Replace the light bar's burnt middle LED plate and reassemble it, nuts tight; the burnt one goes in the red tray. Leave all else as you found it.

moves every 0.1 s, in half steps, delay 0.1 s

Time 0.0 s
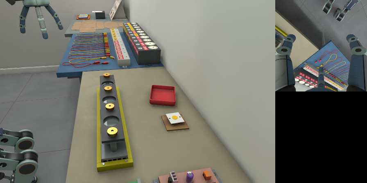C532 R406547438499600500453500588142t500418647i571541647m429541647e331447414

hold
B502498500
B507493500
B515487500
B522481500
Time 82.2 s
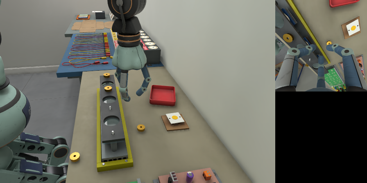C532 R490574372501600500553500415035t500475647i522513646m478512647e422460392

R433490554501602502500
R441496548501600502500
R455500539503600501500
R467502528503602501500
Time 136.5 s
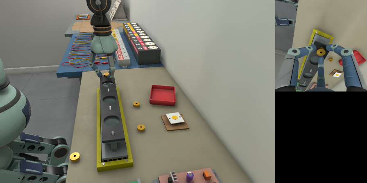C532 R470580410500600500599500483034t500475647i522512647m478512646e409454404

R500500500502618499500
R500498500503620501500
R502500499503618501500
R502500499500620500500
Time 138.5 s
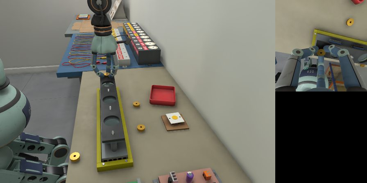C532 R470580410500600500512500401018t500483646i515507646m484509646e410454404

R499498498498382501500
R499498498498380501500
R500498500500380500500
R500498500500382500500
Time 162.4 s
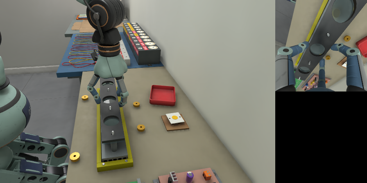C532 R480583372500600500598500518062t500455646i530521645m471521645e421459392

Rt500513498i499491499m501491499
Rt500516496i495489497m505489497
Rt500519495i492487496m508487496
Ri493487497m507486497
Rt500516497i494487497m506486497
Ri495487497m505486497
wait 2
R497490499t500518496i495486497m505486497
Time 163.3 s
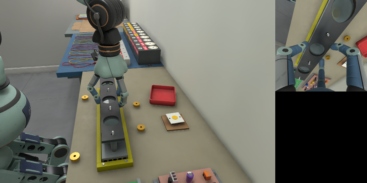C532 R480583372500600500598500518062t500454646i530519645m470519645e421459392

R497478499t500519496m505485497
R498460501t500518496m504485497
R497448499i496486497
R487460497m503485497
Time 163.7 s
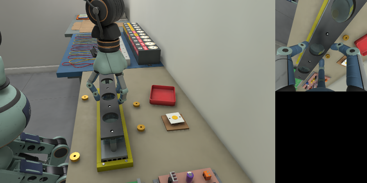C532 R480577372500600500598500518062t500454646i530519645m470518645e416457393

R473478496t500520496i496485497m504486497
R448490491501502502500
R426498486501504502500
R418514486500504500500
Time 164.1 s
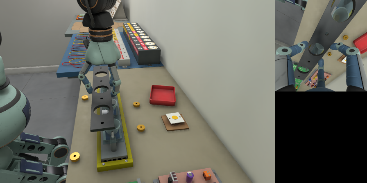C532 R471573370500600501599500517062t500453646i530518645m470517645e408453394

R421530486500504500500
R444548491
R463560494
R483560497499502503500
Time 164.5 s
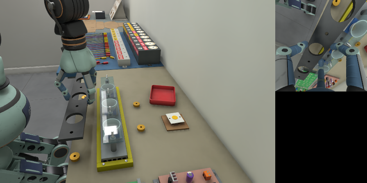C532 R457581368501600501599499515062t500453646i530517645m470517645e407453393

R495552498
R500542500
R500532500
R500518500
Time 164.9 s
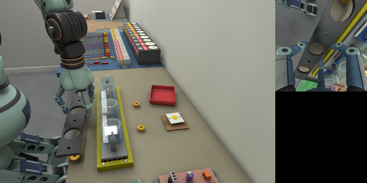C532 R456592368500600500599500514062t500453646i530517645m470517645e415456390

R500510500
R500504500
hold
hold
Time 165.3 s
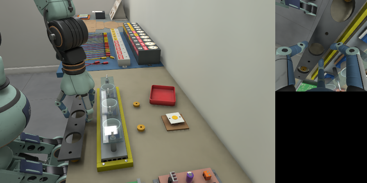C532 R455594368500600500599500514062t500453646i530517645m470517645e417457390

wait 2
R504508500499498503500
R508518503497498504500
R505522502
R503520501
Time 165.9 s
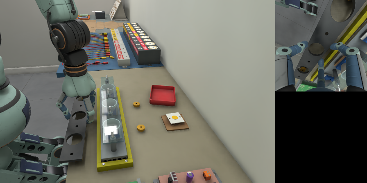C532 R456597368498600499599502515062t500453646i530517645m470517645e420459389

R500514500
R500508500
hold
hold
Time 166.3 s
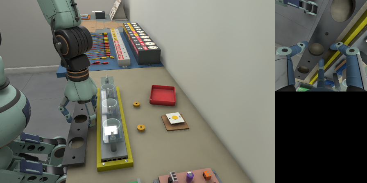C532 R456600368498600499599502515063t500452647i530518645m470518646e422460389

Rt500511499i497495499m503495499
Rt500501500i499500500m501500500
Rt500498500i502501500m498501500
Rt500496500i504501500m496501500
Rt500491500i514506501m486507501
R500502500t500491500i516508501m484508501
Rt500497500i511506501m489506501
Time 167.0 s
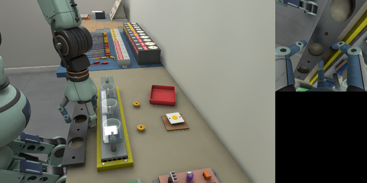C532 R456600368498600499599502515084t500444647i541523646m459524647e422460389

Rt500504500i504503500m496502500
Rt500506500
hold
hold
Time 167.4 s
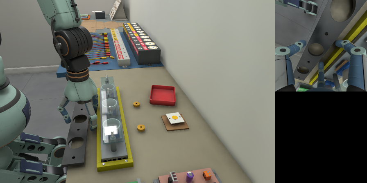C532 R456600368498600499599502515088t500448647i545526646m455526647e422460389

hold
R500492500501500497500
R500482500503500496500
R497464499
R498448501
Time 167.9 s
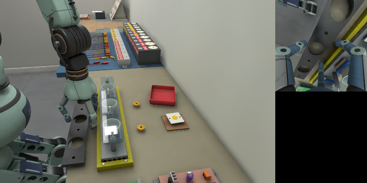C532 R456597368500600500599500515088t500448647i545526646m455526647e418458390

R501432502
R504424500
R520424503500500500500
R538430508500498500500i499500500
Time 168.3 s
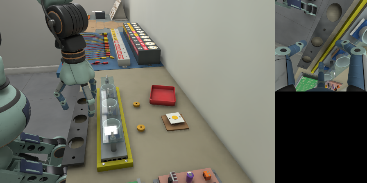C532 R457582368500600500599500515088t500448647i545526646m455526647e406452394

R559452510t500505500i493496500m507496500
R574476514500496500500t500503500i498498500m502499500
R574498514t500507499i491494499m509495499
R565510512500498500500t500499500i501501500m499501500
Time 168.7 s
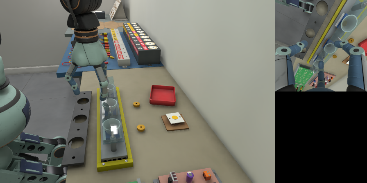C532 R471573371500600500598500517080t500451647i541524646m459524647e411454394

R545512509t500499500
R528510506
R511506503
Ri501500500
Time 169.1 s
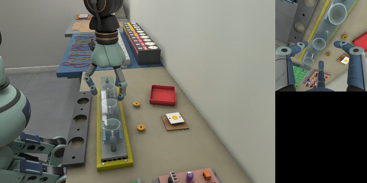C532 R479576372500600500598500518081t500451646i541524646m458524647e416457393

hold
R499500498500498500500
hold
hold
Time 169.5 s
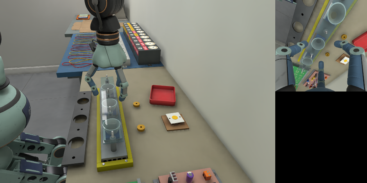C532 R479576372500600500598500519081t500451646i542524646m458524647e416457393

hold
R501508497
R500520496
R499528498
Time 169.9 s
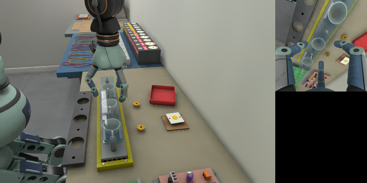C532 R479578372500600500598500519081t500451646i542524646m458524647e418457393

R500530500
R500526500
R500522500
R500514500
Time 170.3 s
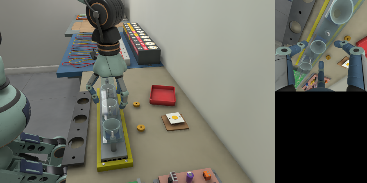C532 R479583372500600500598500519081t500451646i542524646m458524647e420459392

R500508500
R500504500
hold
hold
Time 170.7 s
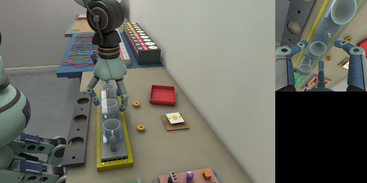C532 R479585372500600500598500519081t500451646i542524646m458524647e422460392

Rt500505500i496497500m504497500
hold
Rt500505500i496498500m504497500
Ri496498500m504498500
Rt500507499i490495498m510495498
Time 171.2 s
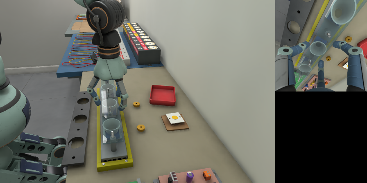C532 R479585372500600500598500519071t500457647i538522646m462522647e422460392

Rt500503500i496498500m504498500
Rt500499500i501501500m498501500
Ri504501501
Rt500501500i502500500m498500500
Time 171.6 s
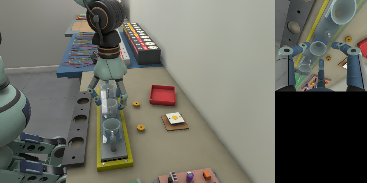C532 R479585372500600500598500519068t500457646i536521646m464521646e422460392

Ri499499500m501499500
Rt500507499i491495498m509495498
Rt500512497i485491496m515491496
Rt500513497i484490496m516490496
Rt500508499i494494499m507494499
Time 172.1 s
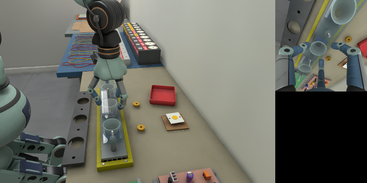C532 R479585372500600500598500519059t500459646i530519645m470519645e422460392

Rt500504500i499497500m501498500
Rt500501500i503501500m497501500
Rt500504500i505500501m495500501
Rt500502500i501498501m499498501
Rt500507499i493493499m507493499
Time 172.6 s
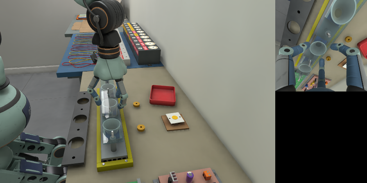C532 R479585372500600500598500519061t500458647i531521646m469520646e422460392

Rt500511497i485489495m515489495
Rt500514496i484489494m516489494
Rt500511498i491493497m509493497
Rt500508498i498495499m502495499
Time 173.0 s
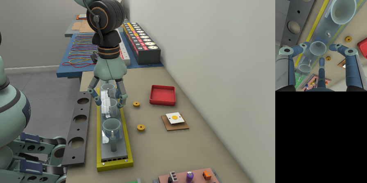C532 R480585372500600500598500519053t500458647i525518645m475518645e422460392

Rt500506499i502496500m498496500
Rt500505499i504496500m497497500
Rt500504500i504497501m496497501
hold
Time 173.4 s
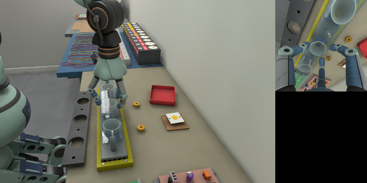C532 R480585372500600500598500519056t500457647i527519646m473518646e422460392

Rt500507499i500495500m500495500
hold
Rt500505499i501495500m499496500
Rt500504499i503496500m497497500
R498498501t500503499i504498500m496498500
R498492501
R500486500i503497500m498497500
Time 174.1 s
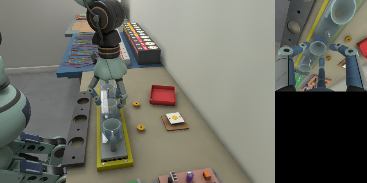C532 R479584372500600500598500519058t500457646i528519646m472519646e421460392

R499484498t500508499i498495499m502495499
R499488498t500512498i493492497m507493497
Rt500515497i489490496m511490496
Rt500512498i492491497m508491497
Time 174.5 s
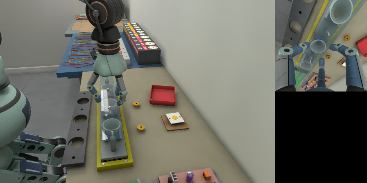C532 R479582372500600500598500519055t500458646i527518645m473518645e420459392

Rt500509499i497493499m503493499
R498500501t500507499i501495500m499495500
R498496501t500505499i503496500m497497500
R498486501t500504499i503497500m497497500
R500472500t500503499i503497500m497497500
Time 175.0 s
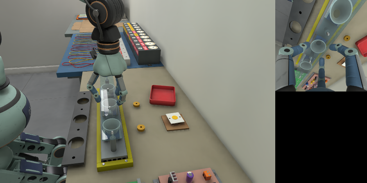C532 R479581372500600500598500519057t500457647i528519646m472518646e419458392

R500458500i502497500m498497500
R507462501t500508499i498495499m502495499
R521478505t500512498i493493497m507493497
R543492509500500500500t500515497i490491496m510491496
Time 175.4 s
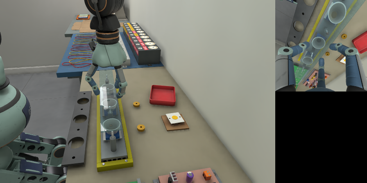C532 R480573372500600500598500519057t500457647i528518646m472517646e416457393

R567498513t500513498i492492497m508492497
R577512514t500511498i496493498m504494498
R575532515t500509499i500495500m500495500
R565548514t500507499i502496500m498496500
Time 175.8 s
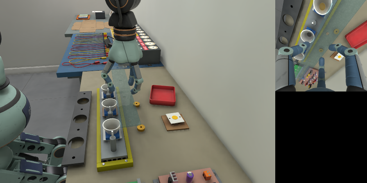C532 R495575375499600500598501519054t500457647i526517645m474517645e428464392

R543558509501502497500t500506499i502496500m498496500
R525558505t500506499i502497500m498497500
R508550503
R502544499t500508498i499495499m501495499
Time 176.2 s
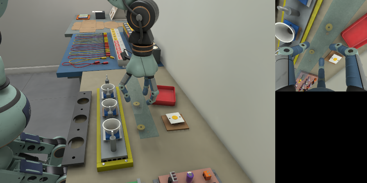C532 R503587376500600500598500518057t500457647i528518646m472517646e436472391

R500534500t500510499i497494499m502494499
R498524501
R498514501t500509499i498494499m502494499
R500508500t500508498i500495499m501495499
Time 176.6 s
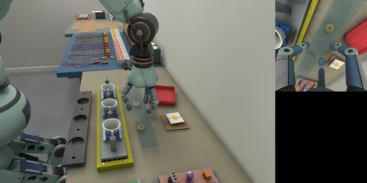C532 R503594376500600500598500518056t500457647i527517646m473517646e439474391

Rt500506499i502496500m498496500
R500500500t500505499i502497500m497497500
Rt500506499m498497500
Rt500508498i499496499m501496499
Rt500510498i497494498m503494498
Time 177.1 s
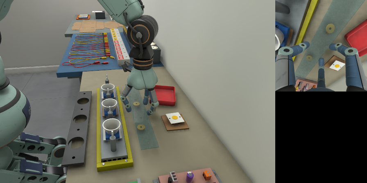C532 R503595376501600500598499518057t500456647i528517646m472517646e439474391

Rt500511498i496494498m504494498
Ri496493498
Rm504493498
R500504500
R500514500500498500500m503493499
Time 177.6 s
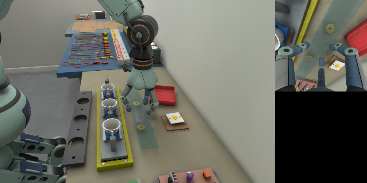C532 R503595376501600500598499518055t500457647i527517645m473517645e439474391

R501520502i497493499m502494499
R501520502500498500500
R500516500t500510498i498494499
R500512500i499494499m501494499
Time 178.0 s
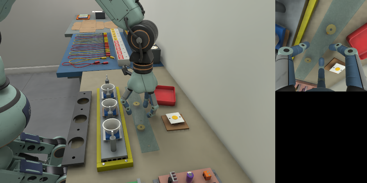C532 R503599377501600500598499519055t500457647i527517646m473517645e441477391

R500508500t500509499i500494499m500495500
Rt500508499i500495499
Rm500495500
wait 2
Rt500504500i500497500m500497500
Rt500499500i499500500m500500499
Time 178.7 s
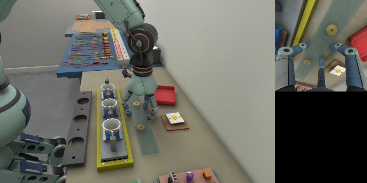C532 R503600377500600500598499519057t500455647i527517646m473517646e442477391

Rt500498500i502501500m498501500
Rt500496500i504502500m496502500
Rt500491500i514507501m485508501
Ri514507501m486507501
Rt500498500i510505501
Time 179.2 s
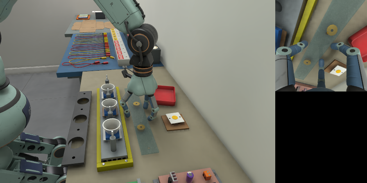C532 R503600377501600500598499519078t500447647i538523647m462523647e442477391

Rt500504500
hold
Ri501500500m499500500
hold
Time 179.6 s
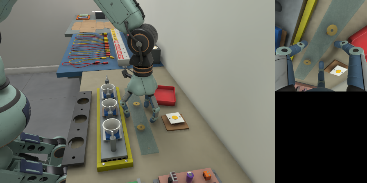C532 R503600377501600500598499519082t500451647i542525647m458525647e442477391

hold
R502490499501500502500
R500480500
R500462500
R500444500498500501500
